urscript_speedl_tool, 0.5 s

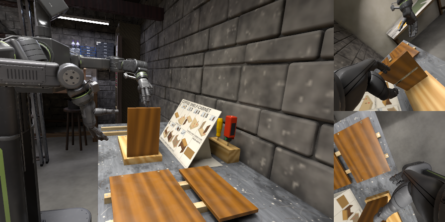R -185 176 618, 65 42 64, -30 91 -29, 81, tips 13 -10 103, 18 89 104, 3 90 105, -11 90 102, -24 88 86. L -108 130 901, 7 100 -5, -39 8 92, 54, tips 13 -19 104, 20 -85 106, 5 -85 106, -8 -33 55, -18 -33 50. Base. Camera 406, 1 19 98, 100 -5 0

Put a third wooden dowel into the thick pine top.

speedl(in_tool([0.000, 0.000, 0.000, 0.00, 0.00, 0.00]), a=5) # right
rq_move(0) # right
set_thumb([0.000, 0.000, 0.000]) # right
set_index([0.000, 0.000, 0.000]) # right
set_middle([0.000, 0.000, 0.000]) # right
set_ring([0.000, 0.000, 0.000]) # right
set_little([0.000, 0.000, 0.000]) # right
speedl(in_tool([-0.071, 0.208, 0.067, -0.02, 0.00, -0.38]), a=5) # left
rq_move(150) # left
set_thumb([-0.001, 0.014, 0.005]) # left
set_index([0.000, 0.027, -0.003]) # left
set_middle([0.000, 0.024, 0.000]) # left
set_ring([0.000, -0.002, 0.004]) # left
set_little([0.002, 0.000, 0.000]) # left
set_base([0.000, 0.000, 0.000])
